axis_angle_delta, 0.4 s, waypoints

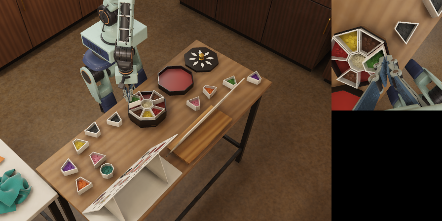R 313 -195 132, -1 0 -100, -69 -72 1, 2. Base. Camera 1196 -950 1479, -41 47 -78, 75 66 1

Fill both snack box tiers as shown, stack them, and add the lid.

position: -0.1 0.2 -0.1; rotation: 0.04 0.03 -1.00 1.2; gripper: 0.0
base: 0.0 0.0 0.0
